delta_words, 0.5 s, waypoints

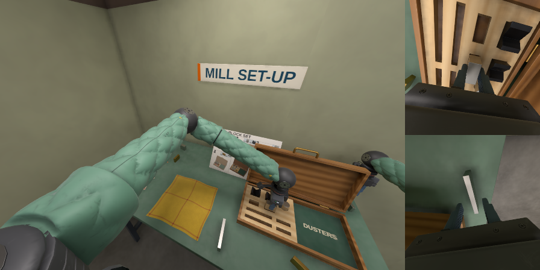R 814 671 461, -18 97 -19, 96 14 -22, 45. L 352 684 397, 1 100 0, 43 0 90, 25. Base. Head 22 32. Camera 1609, 0 54 84, 100 1 0

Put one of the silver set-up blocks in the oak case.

R right 1 up 1 tipright 1 L down 2 away 1 close 25 B500500500
